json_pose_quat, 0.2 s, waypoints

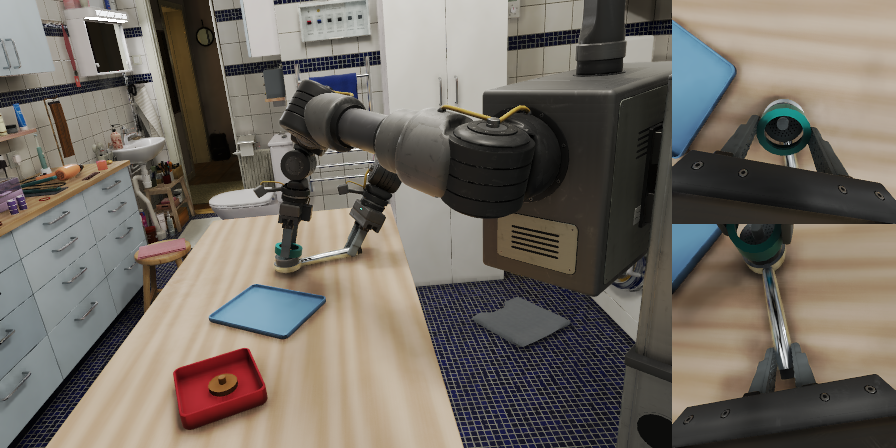R 611 40 18, 22 48 -85, 91 -41 0, 21. L 676 183 57, 10 23 -97, 69 -72 -10, 67. Base. Camera -274 780 506, 74 -58 -34, -65 -76 -10
{"right": {"position": [0.611, 0.040, 0.018], "rotation": [0.149, -0.806, -0.523, -0.233], "gripper": 0.021}, "left": {"position": [0.676, 0.183, 0.057], "rotation": [0.091, -0.922, -0.366, -0.092], "gripper": 0.067}, "base": [0.000, 0.000, 0.000]}

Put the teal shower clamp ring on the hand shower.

{"right": {"rotation": [0.152, -0.808, -0.519, -0.235], "gripper": 0.015}, "left": {"position": [0.679, 0.191, 0.051], "rotation": [0.078, -0.923, -0.367, -0.081], "gripper": 0.057}}
